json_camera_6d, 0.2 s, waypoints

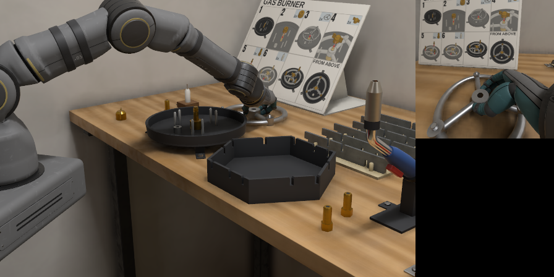R 119 -71 1382, -26 45 85, 92 -15 35, 30, tips 13 17 104, 18 60 105, 4 60 105. Base. Camera 1255, -2 -94 -33
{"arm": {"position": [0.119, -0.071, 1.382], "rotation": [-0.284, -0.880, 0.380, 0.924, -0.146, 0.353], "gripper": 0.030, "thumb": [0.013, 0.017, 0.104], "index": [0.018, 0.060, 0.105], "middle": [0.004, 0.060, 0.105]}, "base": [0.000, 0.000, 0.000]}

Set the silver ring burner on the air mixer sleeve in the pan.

{"arm": {"position": [0.119, -0.073, 1.382], "rotation": [-0.288, -0.873, 0.394, 0.924, -0.145, 0.353], "gripper": 0.014, "thumb": [0.015, 0.042, 0.096], "index": [0.017, 0.041, 0.099], "middle": [0.004, 0.050, 0.102]}, "base": [0.000, 0.000, 0.000]}
